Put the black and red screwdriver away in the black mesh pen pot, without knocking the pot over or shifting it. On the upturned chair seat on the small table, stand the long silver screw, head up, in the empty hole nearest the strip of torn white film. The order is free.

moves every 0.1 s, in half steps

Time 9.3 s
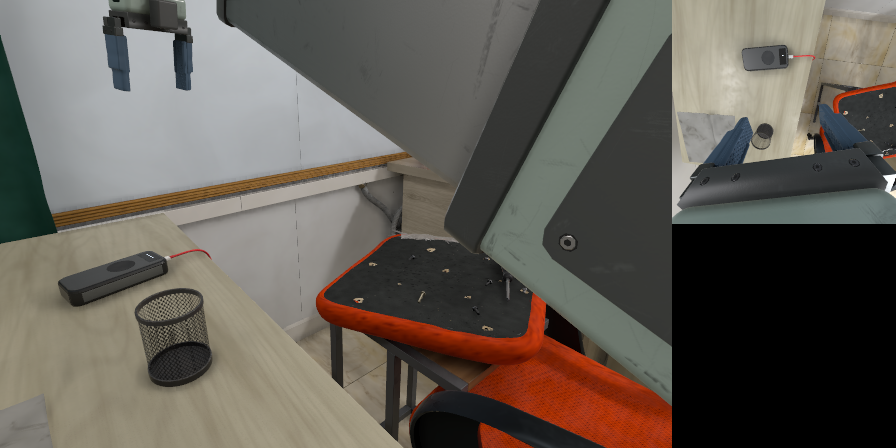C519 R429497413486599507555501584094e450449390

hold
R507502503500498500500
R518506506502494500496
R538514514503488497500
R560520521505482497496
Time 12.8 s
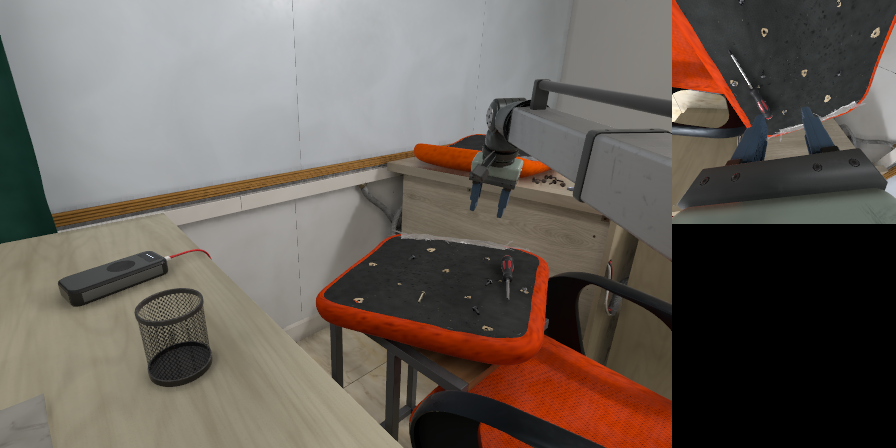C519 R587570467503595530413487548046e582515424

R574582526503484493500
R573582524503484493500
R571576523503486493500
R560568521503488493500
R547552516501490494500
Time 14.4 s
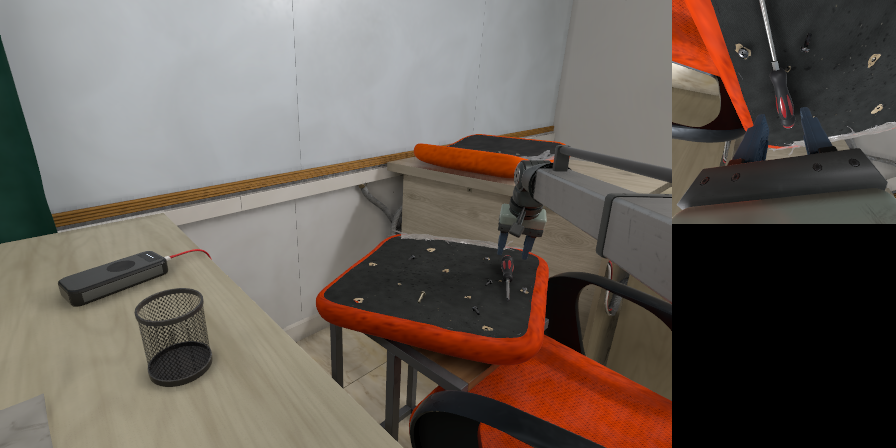C519 R608601477505594533407493535046e602545433

R502554518
R501544514
R501536512
R502522508
R501508504
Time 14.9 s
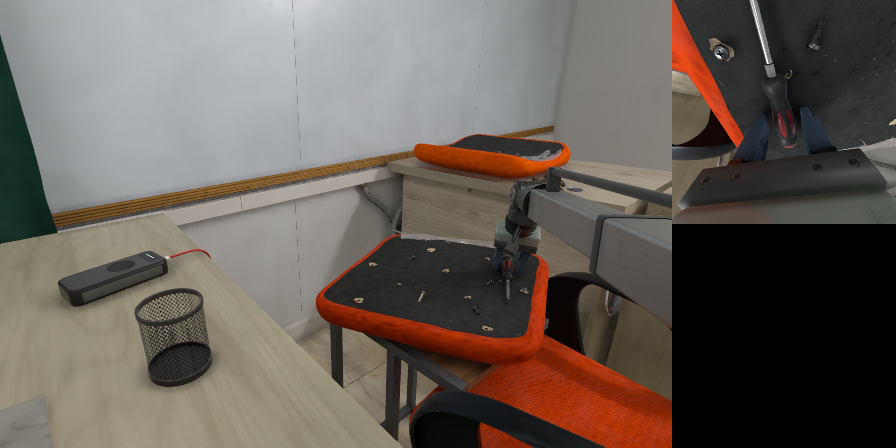C519 R609612481504594533407492535046e603555437

hold
R500500500500502500460
R500500500500502500460
R500500500500500500460
hold
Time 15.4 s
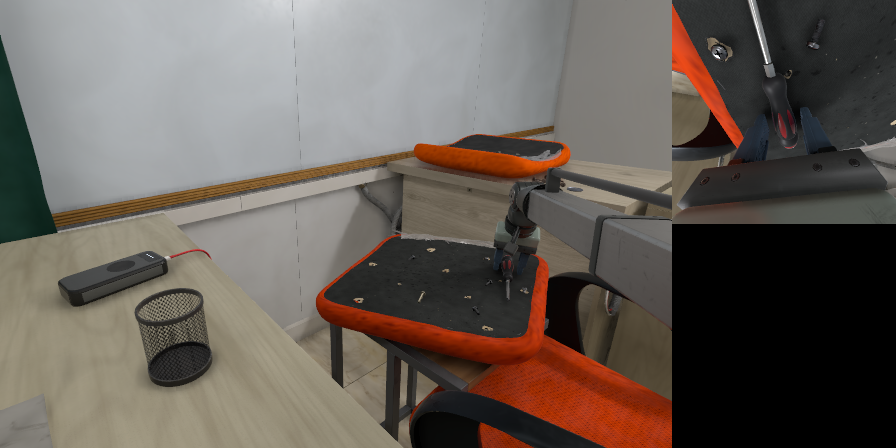C519 R609612481505594533407492535041e603555437

hold
R500500500500500500464
hold
hold
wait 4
R500480498
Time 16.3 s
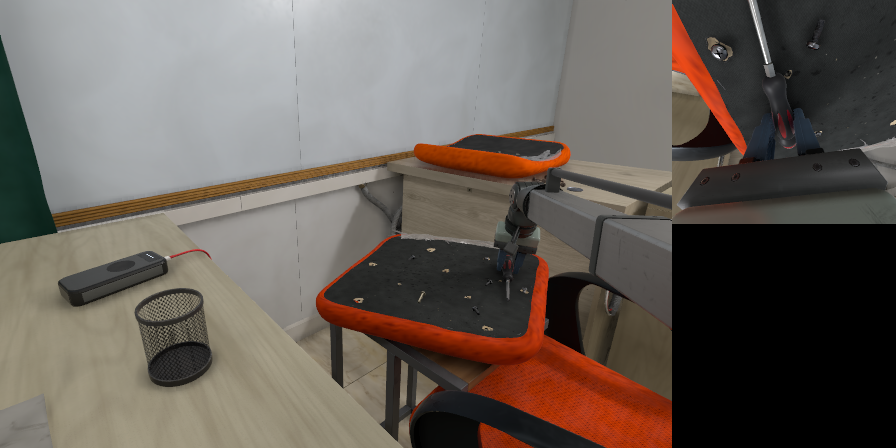C519 R609612481505594533407492535029e603555437

R497456497
R483430489500494502500
R469414480499488504500
R454406470497480507500
R445406465498476509500
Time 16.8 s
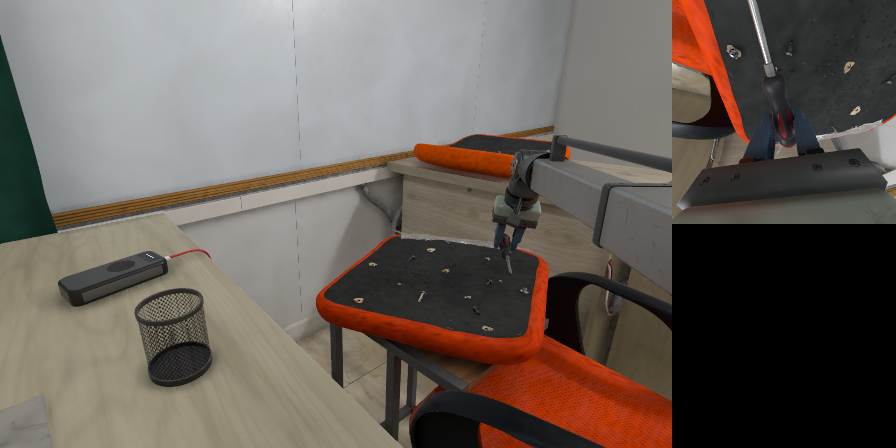C519 R601592476498595532404489526029e600539434

R440404462498476511500
R440408461498476511500
R435408458498474511500
R428414455500472510500
R425424451501472512500
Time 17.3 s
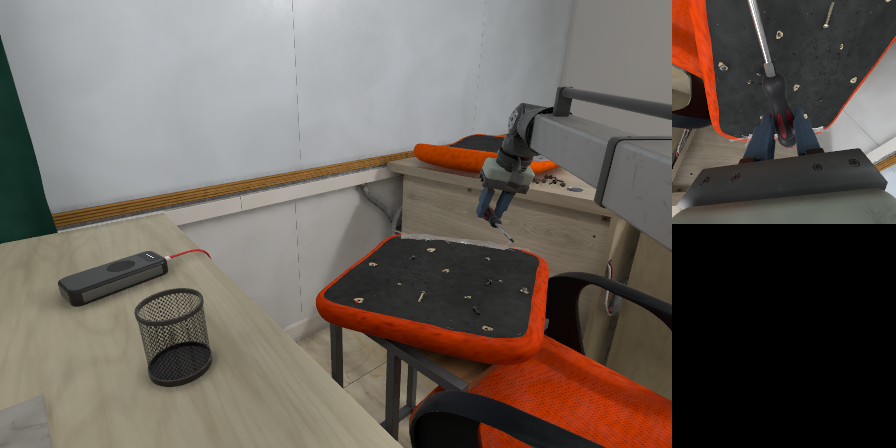C519 R584569465482594529402481503029e593518424

R420430448501472514500
R414434446503470514500
R413440444505470513500
R408448441505470513500
R406452439506470515500
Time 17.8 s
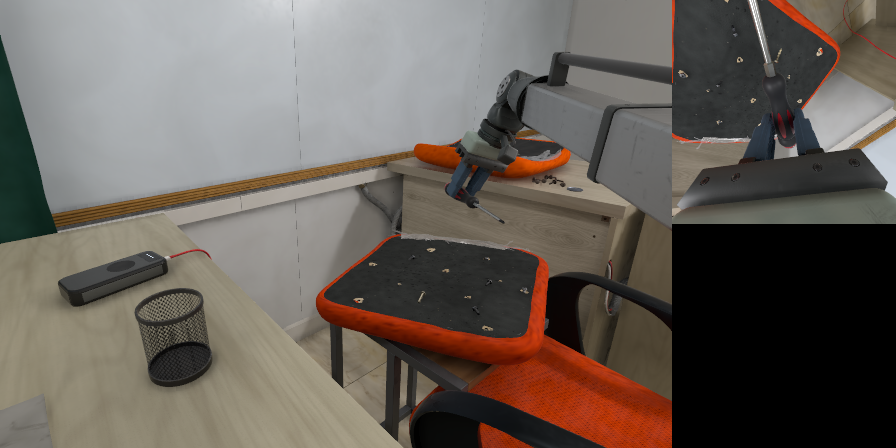C519 R561553450464590525408470476029e582505412

R403456436507470515500
R403460436510470516500
R405462436510472516500
R403464436510472516500
R404466438512472516500
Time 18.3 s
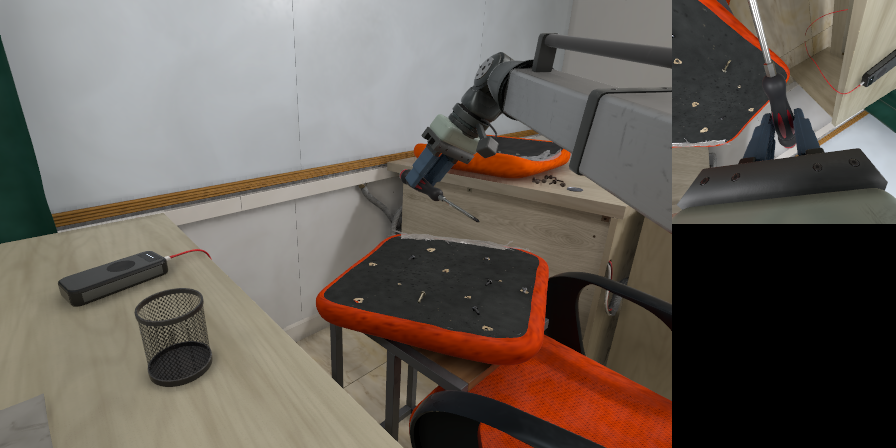C519 R536543434446582521422462451029e569500398

R406466439512472518500
R403464436514474517500
R405462436516474517500
R403462436516474517500
R406464438516476517500
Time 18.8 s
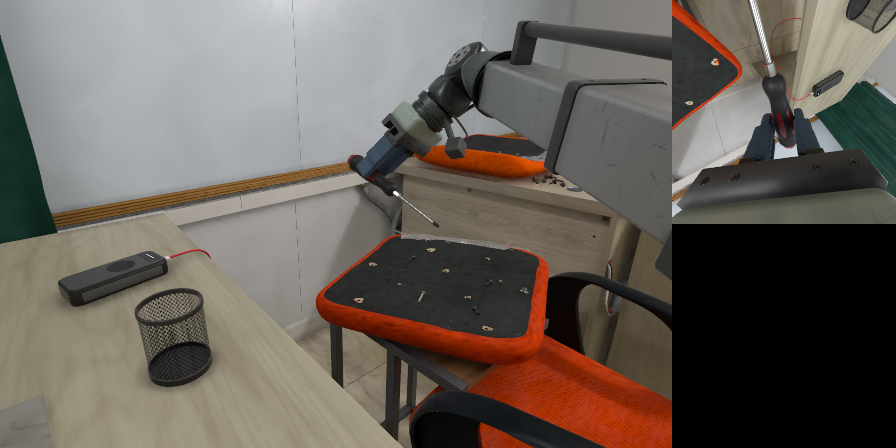C519 R511533417430570517442460429029e555498385

R403464436517476519500
R405464436519476518500
R406462438521478518500
R406462438521480518500
R406462438521480520500
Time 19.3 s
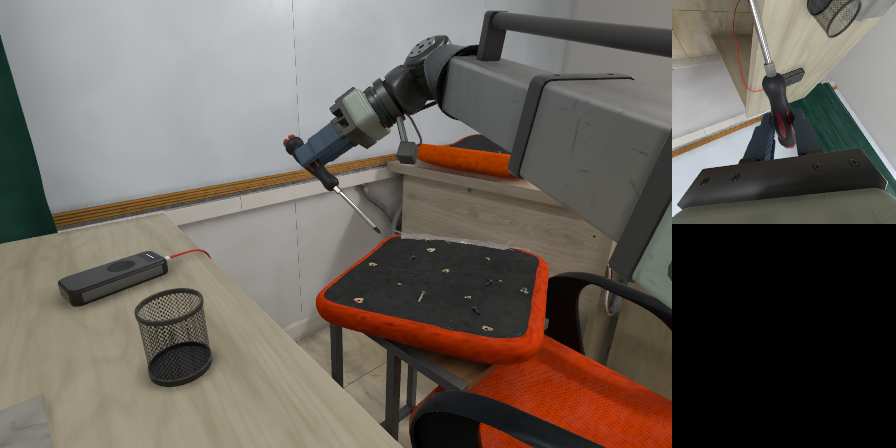C519 R486524401418555513464467413029e539497371

R407464435521482520500
R403468434521482520500
R403472434522484517500
R403480436521486518500
R402484432521486518500
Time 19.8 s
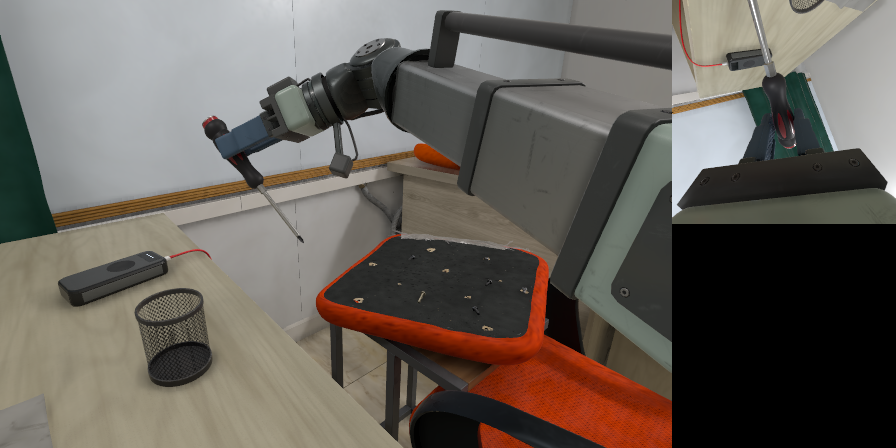C519 R460517384408539509482480404029e523499357

R405494436518488516500
R405500434518490514500
R405508434518492514500
R405514436517492512500
R412516440515494511500
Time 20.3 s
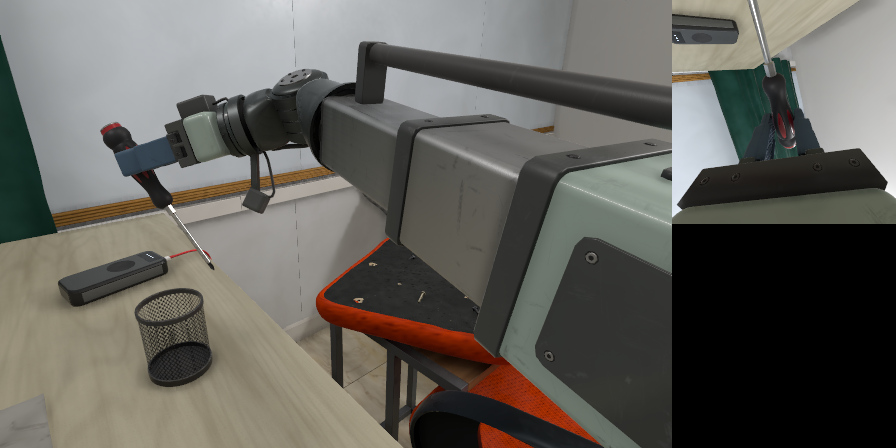C519 R435518367404526507492495400029e504506343

R425514450510496510500
R446510461508496506500
R466506477505498505500
R483502488
hold
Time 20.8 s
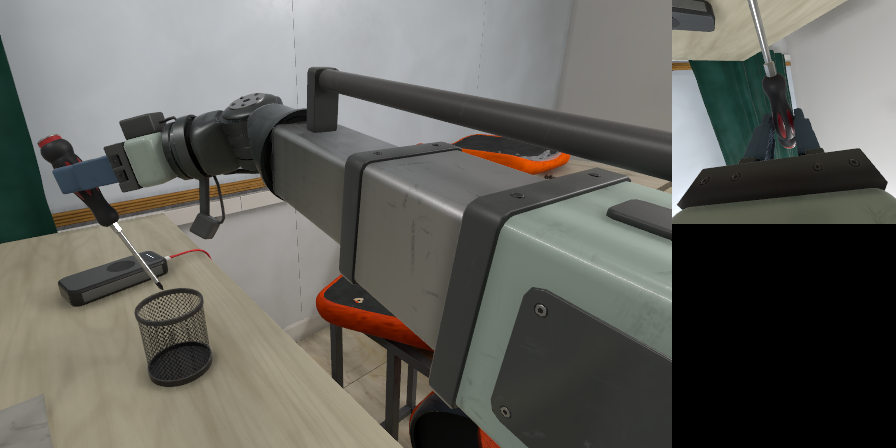C519 R424520360402521506494500400029e494511336

R500500500
hold
R500502500
R504514499
R510530500
R516548500
R518560500
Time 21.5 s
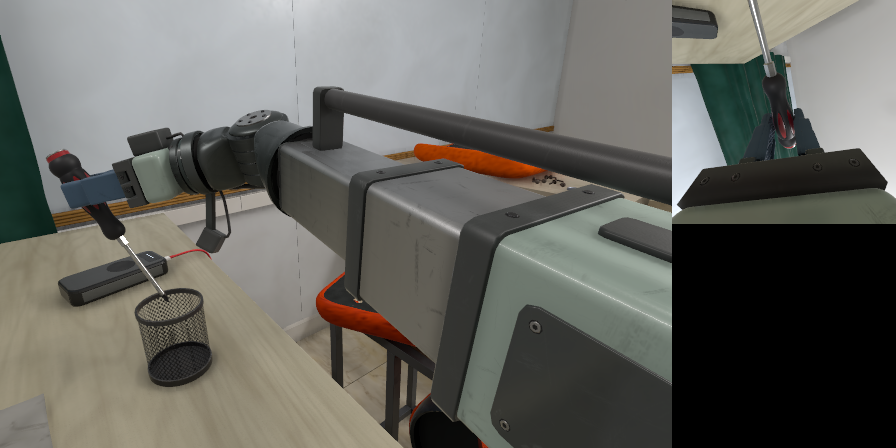C519 R426526360402521506494500400029e496516335

R520566499
R520564499
R518560498
R516550498
R514540499
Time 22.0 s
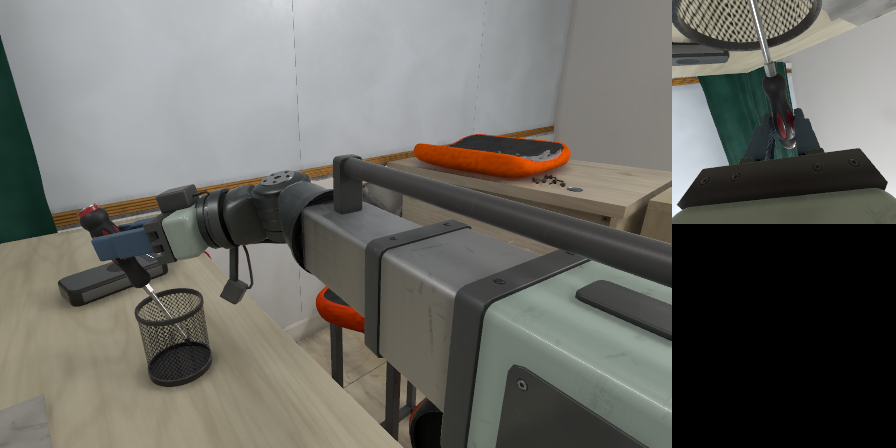C519 R431542360402521506493500400029e500529335

R510534500
R508528500
R508524500
R506514499
R502506500
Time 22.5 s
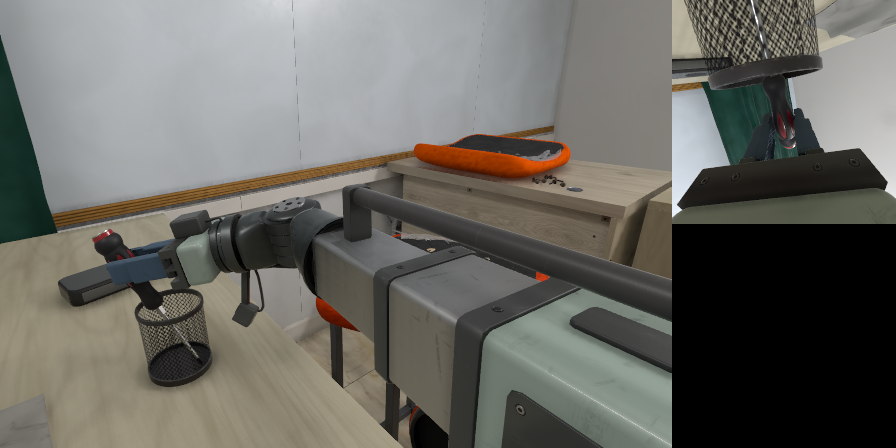C519 R433548359402521506494500400029e502535334

hold
hold
R500500500502500500523
hold
hold
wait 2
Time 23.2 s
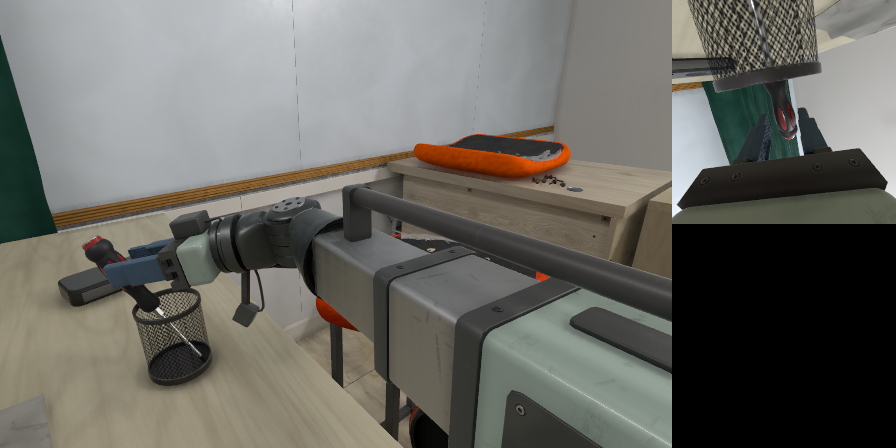C519 R433548359403521506493500400044e502535334

hold
hold
hold
hold
hold
R516490498
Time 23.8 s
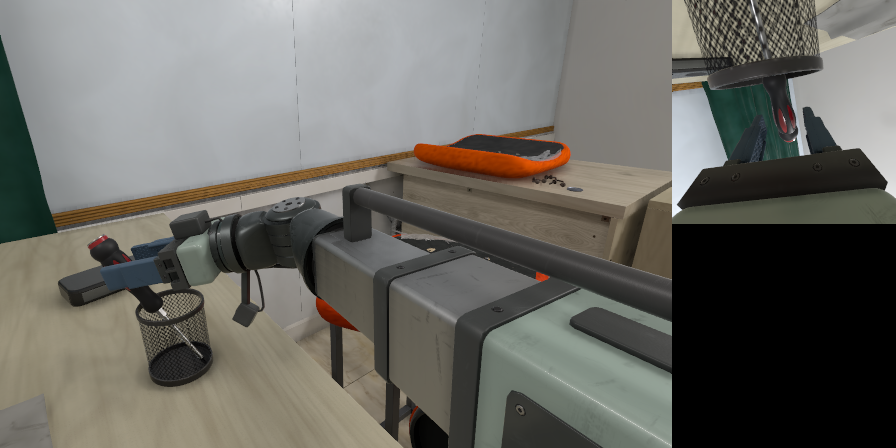C519 R433548359403521506494500400052e502535334

R537480500
R563474506501498496500
R578474519506496490497
R585488540512492483500
R588506560515488476500
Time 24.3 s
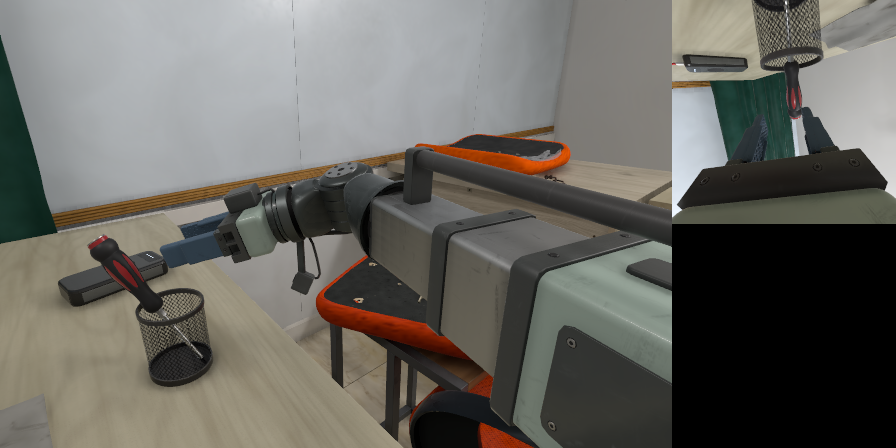C519 R452544365405530504498507400049e515528338

R582518571518486473500
R581522576520484471496
R579524576518482471500
R580524578518480471500
R579524576516478472500
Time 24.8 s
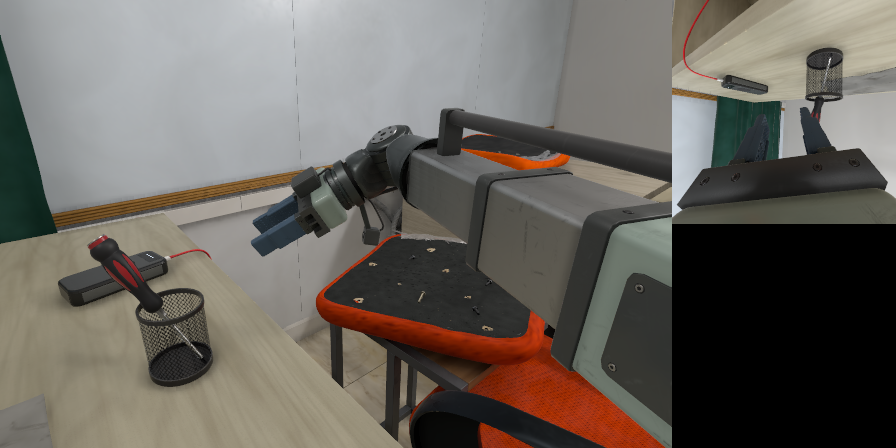C519 R473549384415552496517521404045e528521360

R581524576516478472496
R581524576516476472500
R581524574514476472500
R581524576512474473500
R583522575511474475496
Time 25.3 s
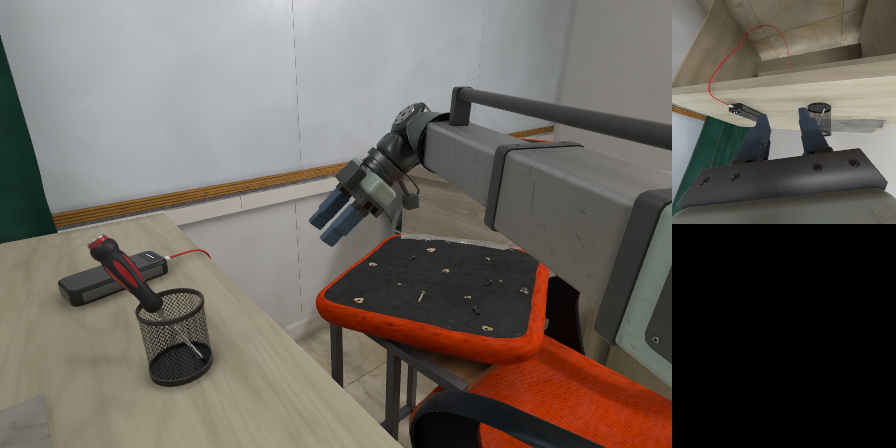C519 R494555404432572487543525413038e537516384

R581524576511472475500
R583528577511472475500
R579532574507472476500
R583536575505470478497
R580542572505472478500
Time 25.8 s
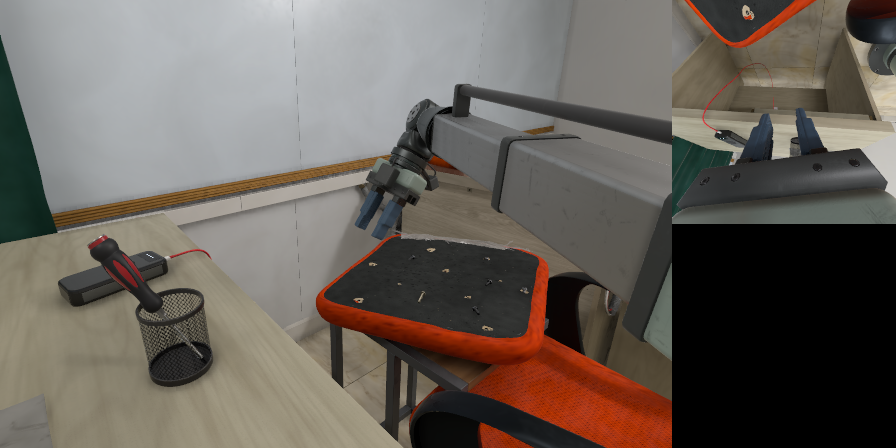C519 R516563423453585478569519430034e545516409

R578550570504472481500
R573558567502474481500
R571564566500476484500
R568572562501478485500
R564578557501480487500
